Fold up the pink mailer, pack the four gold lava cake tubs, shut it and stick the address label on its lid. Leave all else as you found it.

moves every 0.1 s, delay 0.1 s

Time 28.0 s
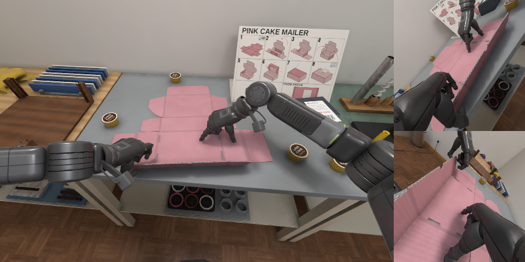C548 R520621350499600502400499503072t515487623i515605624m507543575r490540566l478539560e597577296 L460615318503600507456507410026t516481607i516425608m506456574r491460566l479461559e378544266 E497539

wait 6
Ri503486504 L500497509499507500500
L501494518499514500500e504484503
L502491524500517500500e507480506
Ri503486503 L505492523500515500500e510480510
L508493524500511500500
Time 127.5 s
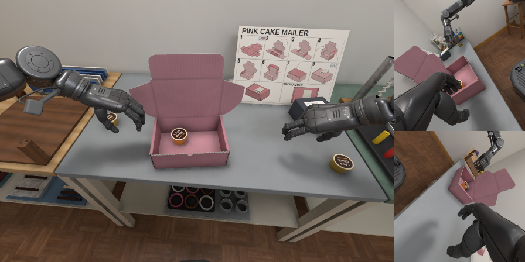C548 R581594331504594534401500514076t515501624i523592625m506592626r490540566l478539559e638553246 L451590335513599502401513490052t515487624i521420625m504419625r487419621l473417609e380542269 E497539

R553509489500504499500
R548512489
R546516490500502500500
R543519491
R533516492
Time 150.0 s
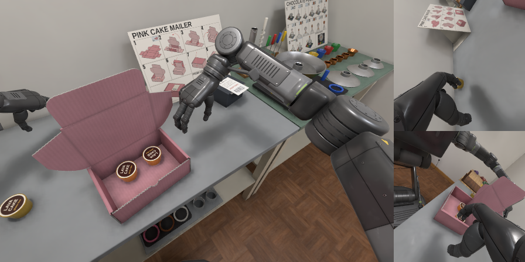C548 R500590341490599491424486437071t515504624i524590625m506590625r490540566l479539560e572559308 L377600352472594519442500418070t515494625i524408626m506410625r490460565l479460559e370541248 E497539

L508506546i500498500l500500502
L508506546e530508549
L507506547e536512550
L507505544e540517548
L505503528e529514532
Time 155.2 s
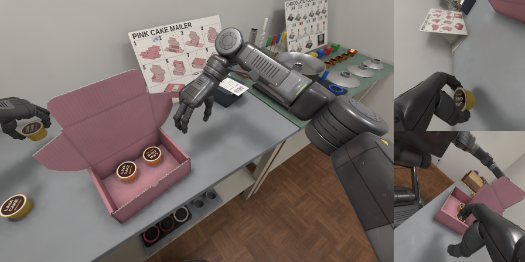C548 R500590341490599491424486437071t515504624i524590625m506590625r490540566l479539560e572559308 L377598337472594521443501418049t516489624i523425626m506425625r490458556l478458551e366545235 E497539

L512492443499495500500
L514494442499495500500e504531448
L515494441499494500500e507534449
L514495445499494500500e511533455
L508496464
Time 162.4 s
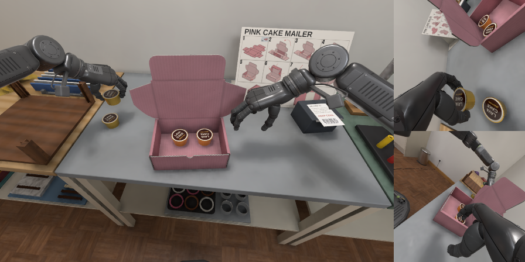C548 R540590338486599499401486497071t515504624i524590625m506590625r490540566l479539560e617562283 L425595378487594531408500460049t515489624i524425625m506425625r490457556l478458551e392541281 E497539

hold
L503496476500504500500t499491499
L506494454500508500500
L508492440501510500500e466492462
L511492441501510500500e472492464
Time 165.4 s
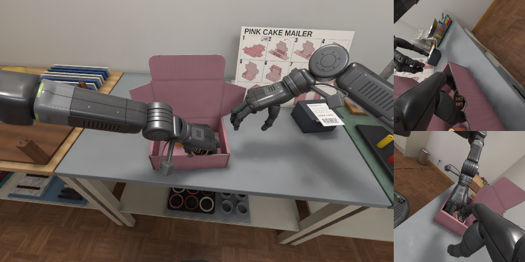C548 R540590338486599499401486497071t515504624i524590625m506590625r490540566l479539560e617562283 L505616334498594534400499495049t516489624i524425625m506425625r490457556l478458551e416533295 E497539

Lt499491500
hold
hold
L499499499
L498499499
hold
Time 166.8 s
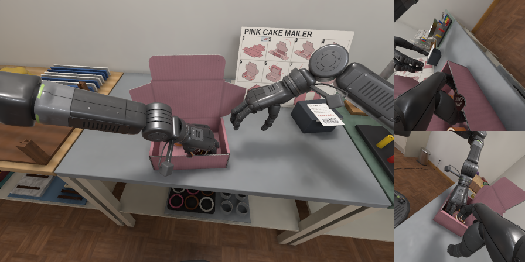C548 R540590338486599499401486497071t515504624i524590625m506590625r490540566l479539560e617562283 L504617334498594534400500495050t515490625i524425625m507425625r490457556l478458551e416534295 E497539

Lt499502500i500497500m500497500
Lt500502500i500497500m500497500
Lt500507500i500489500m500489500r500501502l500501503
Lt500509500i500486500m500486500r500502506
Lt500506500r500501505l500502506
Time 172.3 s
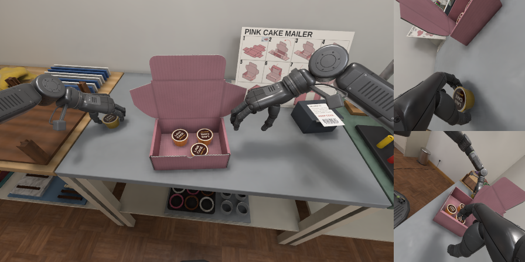C548 R540590338486599499401486497071t515504624i524590625m506590625r490540566l479539560e617562283 L419617370490594533405500470061t515494625i524417625m507417626r490460566l479461559e386552276 E497539

Lt500497500i500505500m500505500
Lt500497500i500505500m500505500
Lt500497500i500505500m500505500
Lt500501500i499500500m500501500
Lt500496500i499501500m500502499
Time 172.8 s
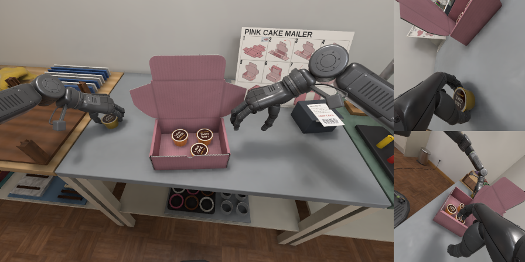C548 R540590338486599499401486497071t515504624i524590625m506590625r490540566l479539560e617562283 L418617370490594533405500470052t515491625i524424625m507424626r490460566l479461559e386552276 E497539

Lt500490499i499503499m500503498r500500497l500500497
Lm500503499l501500497
Lt500490499i500505499m500505499
Li500506500r500500497l501499498
L502490498t500492500m500506499l500500498e500492500
L504474495r500500497l500500498
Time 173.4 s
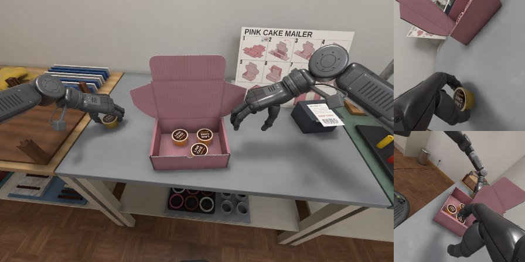C548 R540590338486599499401486497071t515504624i524590625m506590625r490540566l479539560e617562283 L418617370490594533405500470049t515489624i524424625m507424625r490460562l479460556e386552276 E497539

L509460489r500500497l500500498
L515456480
L521461472499501500500i500504499m499504499r500499497l500499498e489475483
L525467465499503500500e489479483
L530475460500506500500e489484482
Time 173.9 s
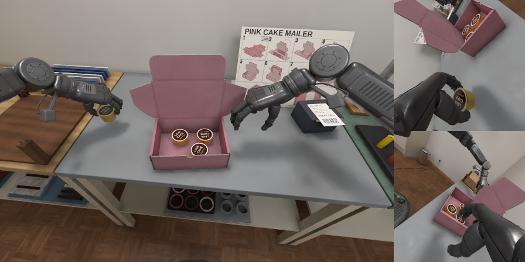C548 R540590338486599499401486497071t515504624i524590625m506590625r490540566l479539560e617562283 L424601363490594533405500470049t515490625i524426626m507425625r491460558l479460553e382542270 E497539

L533483455500508500500r499499499l500499499e489490482
L534487454500509500500e491492484
L534489452499510500500e492492485
L537489456499509500500r500498499
L540491462499508500500
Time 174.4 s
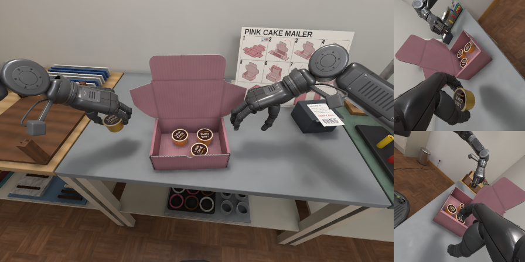C548 R540590338486599499401486497071t515504624i524590625m506590625r490540566l479539560e617562283 L440593342494594534402500483049t515490625i524425625m506425625r490458557l478458552e376536261 E497539

L546495473500506500500
L552497484500505500500e517487522
L557500491e526483531
L558501496500502499500e533480534
L553506498500502499500
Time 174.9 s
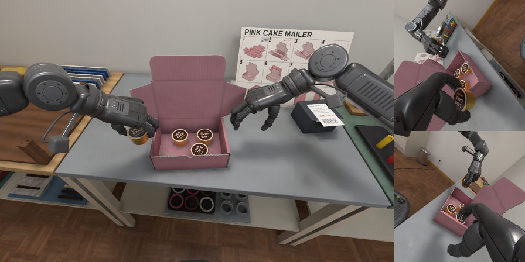C548 R540590338486599499401486497071t515504624i524590625m506590625r490540566l479539560e617562284 L464591331497594534400499493049t515490625i524425625m506425625r490457556l478458551e382530268 E497539

L544512499
L529523501500501500500
L515533504e518510519
L505539505e512515515
L501538504e509515512
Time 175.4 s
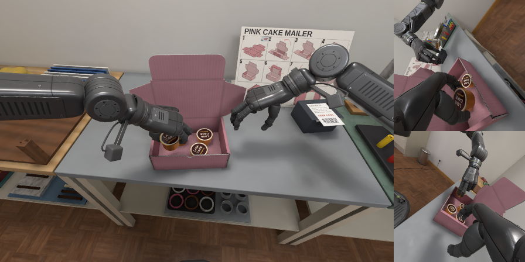C548 R540590338486599499401486497071t515504624i524590625m506590625r490540566l479539560e617562283 L483600331497594534400499495049t515490625i524425625m506425625r490457556l478458551e396527281 E497539

L500532503
L499528501
L499519499
L499509498
hold
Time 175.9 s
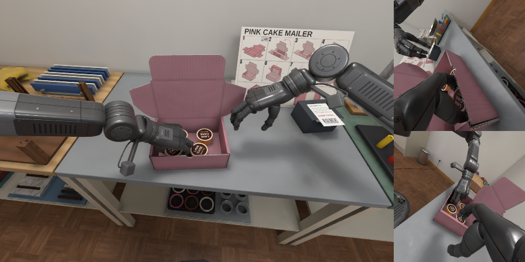C548 R540590338486599499401486497071t515504624i524590625m506590625r490540566l479539560e617562283 L484616333498594534400500495049t515490625i524425625m506425625r490457556l478458551e399534286 E497539

hold
R497498499 Lt501493500i499503500m500503500
R494497499 L500498500t500498500i500501500m500501500
R492497499 Lt500501500i500499500m500499500
R492497499 L500497499t500501500i500499500m500499500
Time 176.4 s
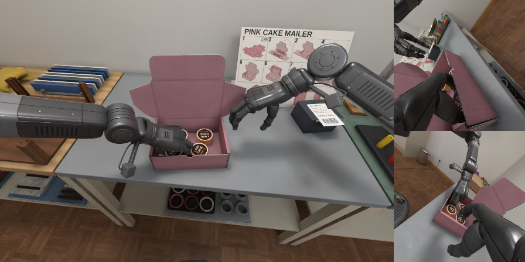C548 R539590338486599499401486497071t515504624i524590625m506590625r490540566l479539560e616562284 L484616333498594534400500495050t515490625i524425625m506425626r490457556l478458551e399535286 E497539

R493497498 L500495498t500502500i500498500m500498500
R493496498 L500490499t500502500i500498500m500497500
R493496498 L499478498t500505500i500493500m500492500r500501501l500501501
R492496499 L499465497t500509500i500487500m500488500r500501502l500502504e494483491
R492496499 L498456496t500507500i500488500r500502506l500501503e491482488
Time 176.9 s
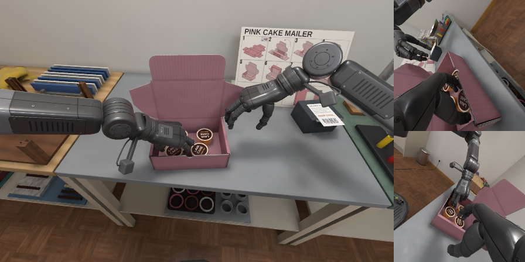C548 R535589338486599499401486497071t515504624i524590625m506590625r490540566l479539560e615562285 L484611333498594534400500495060t515495625i524419626m506419626r490457556l478459552e398533285 E497539

R492497498500501500500 L495455495499499499500t500502500i500493500r500501504l501502504e490483487
R491498498500504501500 L488462497497495497500t500497500r500501507l501502503e485490483
R489497498500508503500 L480469500495492495500r500501505l501502503e482496482
R487498499500512505500 L471481502493489493500l500500502e476505479
R485496499501516506500 L466486505493487492500
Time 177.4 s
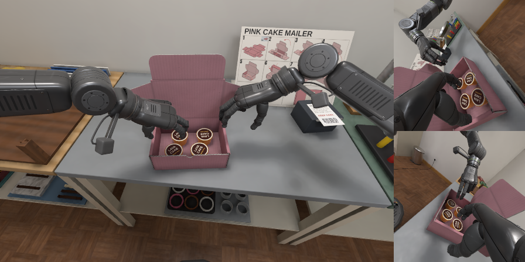C548 R531588337484599500401484505071t515504624i524590625m506590625r490540566l479539560e614562286 L478592332500595530401504487072t516497625i524410626m506411626r490460565l479462557e392526277 E497539

R484498497501518506500 L463492505492486491500r500500501l500499501
R483498497501518506500 L462493506492486491500l501500501
R483498498500518507500 L461493506492485491500l501500501
R483498498500519507500 L461492506492485491500
R484498497500519507500 L462492506491485491500e483508478
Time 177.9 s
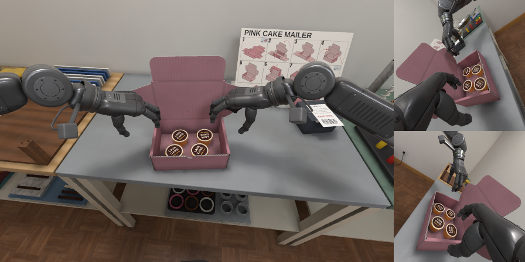C548 R522588338474596507410473534071t515504624i524590625m506590625r490540566l479539560e618563283 L460589335510598518409516462071t516497625i524410626m506411626r490460566l479461559e380533265 E497539

R483498497501519507500 L465492505492486491500e487506481
R484498497501518507500 L477494503495491495500
R485498497500517507500e497501503
R490498498500511505500 L500498500500500500500
R496498499500505502500
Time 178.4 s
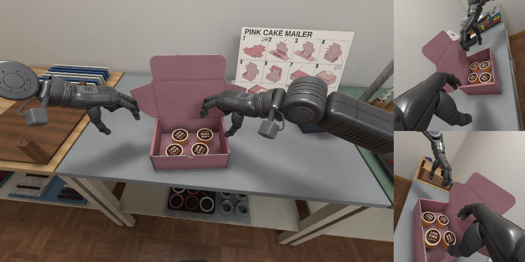C548 R514586337467593516428464559071t515504624i524590625m506590625r490540566l479539560e619563282 L449586336517598511418521447071t516497625i524410626m506411626r490460566l479461559e374536257 E497539

hold
hold
hold
R500496499 L501497499e500505500
R501489499501500500500e497501498 L501489498e498511500
R501480499e495500496 L500480498501500500500e499513498
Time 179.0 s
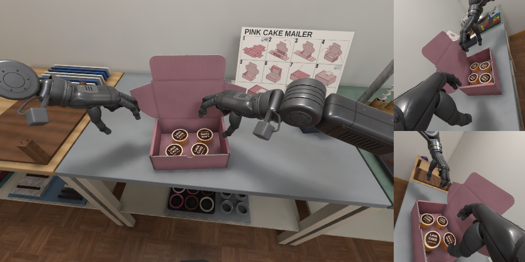C548 R514586337467593517429463560071t515504624i524590625m506590625r490540566l479539560e618563282 L449586336517598511418521447071t516497625i524410626m506411626r490460566l479461559e374537257 E497539

R500473498e493496495 L499472498e500509498
R500470498e492489495 L500470498e503503500
R500473498e493486495 L501473499e505498501
R501476500e494485495 L501476500e505494501
R500480500e495486495 L501480500e505493500
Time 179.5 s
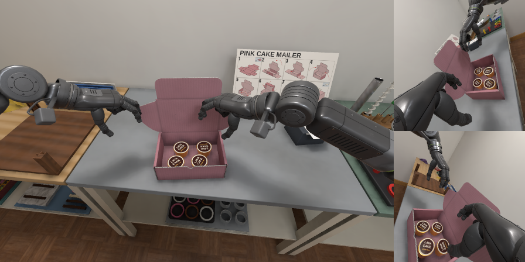C544 R513586343467593518429463560071t515504624i524590625m506590625r490540566l479539560e615573287 L448586343517598512418521447071t516497625i524410626m506411626r490460566l479461559e374553263 E497539

R500479500e494486495 L500478500e506494500
R501478500e494486495 L500477500e507495501
R501480499e494488495 L501480499e507498501
R501486500e494491494 L501486500e508501501
Re494499496 L501493500499500500500e508508502
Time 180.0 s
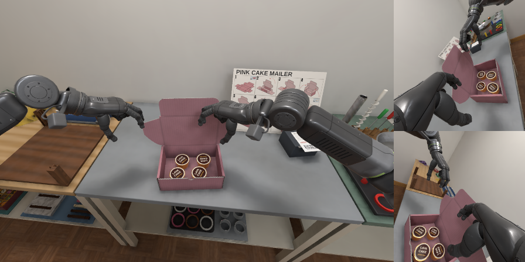C542 R513589349467593518429463560071t515504624i524590625m506590625r490540566l479539560e611579291 L448589349518598512418521447071t516497625i524410626m506411626r490460566l479461559e377563269 E497539

R500498499499500500500 Le505509502
R500501499 L500501499
hold
hold
hold
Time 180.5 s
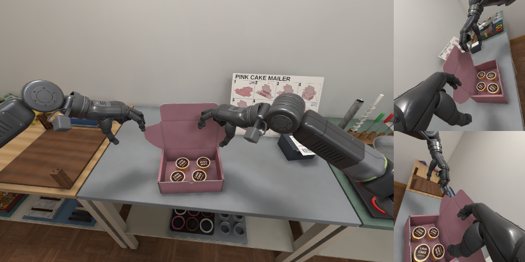C541 R513591350467593517429464560071t515504624i524590625m506590625r490540566l479539560e610581290 L448591350518598511418521447071t516497625i524410626m506411626r490460566l479461559e379568270 E497539

R498493502501507503500t500506500i500494500m500495500 L499503508504493498500t499496500i500504500m500505500
R495487506501514505500t500511500i500488500m500489500 L497509517507487496500t499491500i500510500
R492484508500518506500t500512500i500487500m500488500 L496512521508484494500t500490500m500505500
R491483508500518507500t500511500i500488500m500488500 L496511522508484493500t500497500i500504500m500505500
R492484508501518507500t500508500i500495500m500495500 L497511522509484494500t500497500i500502500m500504500
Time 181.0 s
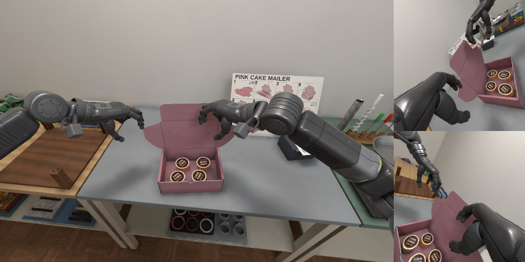C541 R510586354465591523444459572049t515514624i524578625m506579625r490540566l479539560e607582292 L446594357520595522429530436056t515489625i524419626m506416626r490460566l479461559e378570269 E497539

R493485508501517506500t500502500i500496500m500495500 L497511521509483494500t500499500i500502500m500502500
R493484508500518506500t500502500 L497511521509483494500t500494499i500505499m500502499r500500498l500499499
R492483508500518507500 L497511521508484494500t500499500i500501500m500501500r499500500l500500501
R491483508501518507500t500507499i499496500m500496499r500500498l500500498 L497512522509484494500i500499500l500500501
R492485508501518506500t500501500i500499500m500499500r500500501l501500500 L498512522509483494500r500500501
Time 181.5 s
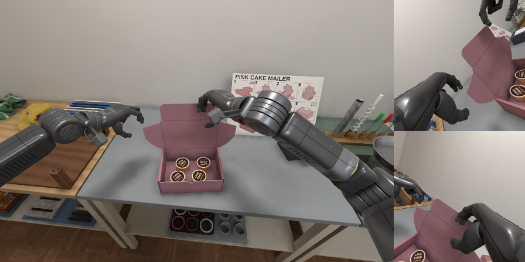C541 R506579358463586535473454585038t515520624i524572625m506573625r490540566l479539560e598586297 L445600369521589541453546425050t515485624i524422625m506420625r490460566l479461559e379576267 E497539

R493487510501518506500i500501500m500501500r500500501l501500500 L498511522509483494500
R494489512500518506500m500502500r500500501l500500501 L498510520508485494500
R496493517500518507500t500499500m500501500 L498506513506490496500
R497497519501517506500 L499502505503495499500
R499500513501511504500
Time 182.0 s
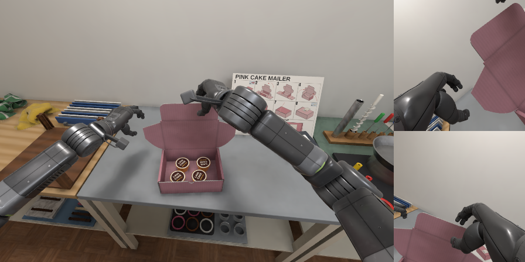C541 R503574366466582546506453588037t515521624i524573625m506573625r490540566l479539560e584588303 L443605379518581556476559423052t515487625i524420625m506420626r490460566l479461560e386591267 E497539

hold
hold
R501499499
hold
hold
R499504502t500503500i500498500m500497500
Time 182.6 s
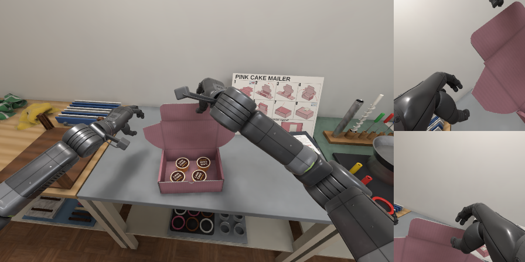C541 R502574368468581549513452587037t515521624i524573625m506572625r490540566l479539560e580589304 L443605379517581557476559423052t515487625i524420625m506420626r490460566l479461560e387592267 E497539

R497508505t500505500i500495500m500495500
R496512507499500500500
R496511507t500504500i500495500m500495500e498501500
R496512507t500504500i500495500m500495500
R497510507i500495500m500495500
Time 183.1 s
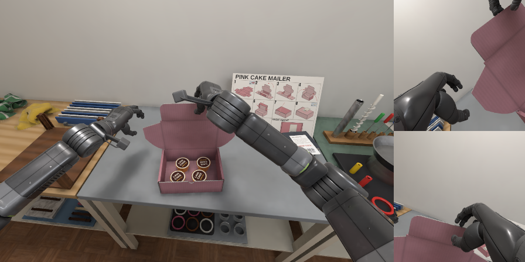C541 R501578371468581548513453588027t515526624i524568625m506567625r490540566l479539560e579590304 L443606379517581557476559423052t515487625i524420625m506420626r490460566l479461560e387592267 E497539

R498507504t500504500i500495500m500495500
Rt500504500i500495500m500495500
Rt500504500i500495500m500495500
Rt500504500i500495500m500495500
Rt500504500i500495500m500495500
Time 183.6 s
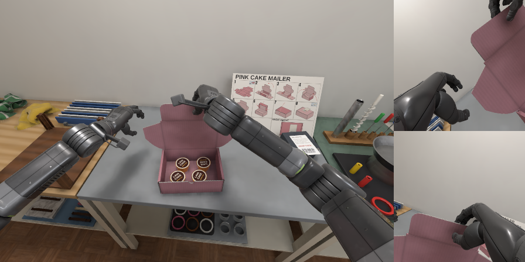C541 R499582373468581548513453587014t515531624i524560625m506560625r490540566l479539560e578591303 L443605379517581557476559423052t515487625i524420625m506420626r490460566l479461560e387592267 E497539

Rt500504500i500495500m500495500
Rt500504500i500495500m500495500
Rt500504500i500495500m500495500
Rt500501500i500497500m500498500
Rt500506498i499497498m500498498r500500499l500500499
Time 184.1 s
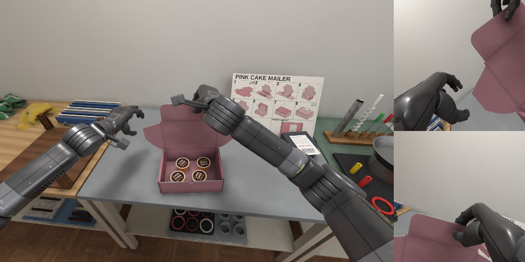C541 R499582373468581548513453587003t515536625i524554626m506553626r490540566l479539560e578591303 L443606379517581557476559423052t515487625i524420625m506420626r490460566l479461560e387592267 E497539

Rt501512496i498495497m499496497r500500497l501500497
Rt501515494i498494497m499494496
Rt501514495r500500497
Ri499494498m500493497r500500497l501500497
R501499495504500500500
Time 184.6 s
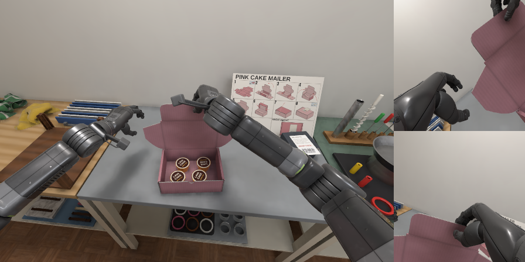C541 R499582373468582548513453588000t515538624i524553625m506553625r490540563l479539557e578591303 L443606379517581557476559423052t515487625i524420625m506420626r490460566l479461560e387592267 E497539

R502500487510499500500r500500497
R502502480516498500500r500500497l500500498
R502504479519498500500
R502505482519498500500
R502506485518497500500i498493498r500501498l500501498e514516481
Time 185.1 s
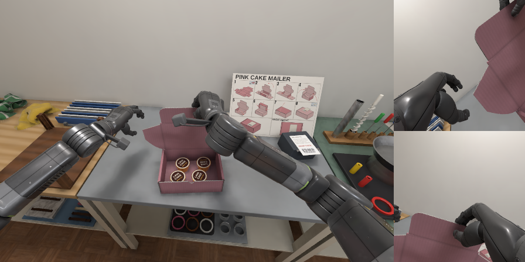C541 R500582368467571562511438578000t515538624i524553625m507552625r491540559l479539553e583597298 L443605379517581557476559423052t515487625i524420625m506420626r490460566l479461560e387592267 E497539

R502509486518496499500e516514480
R502512487517495497500
R502516487516495495500i497490496m499494497r499501499l500501499
R501521489515494492500
R501525491514494490500t499510497r499501499
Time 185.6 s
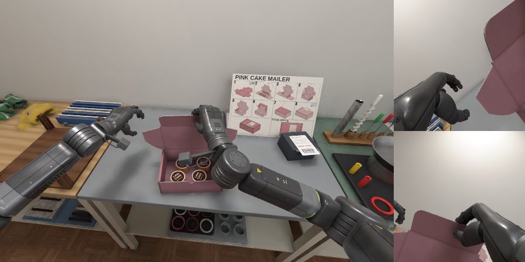C541 R500585362463551578504417556000t517539623i524555626m507552625r490541557l479540551e590604289 L443606379517581557476559423052t515487625i524420625m506420626r490460566l479461560e387592268 E497539

R501529492513494488500
R501527495510496490500t498505498i498488495m499491495r500502499l500501500e511504488
R501518499505498494500e506501494
R501508502
Rt499510496i498492497
